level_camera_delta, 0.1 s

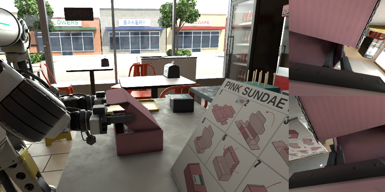R -51 229 600, 99 0 15, -15 -5 99, 2. L -92 232 808, 97 0 24, -24 5 97, 20. Base. Camera 357, 0 25 97, 100 2 0

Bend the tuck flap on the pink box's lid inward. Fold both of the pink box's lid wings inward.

R500500500500500500498 L485499497501501500499 B500500500
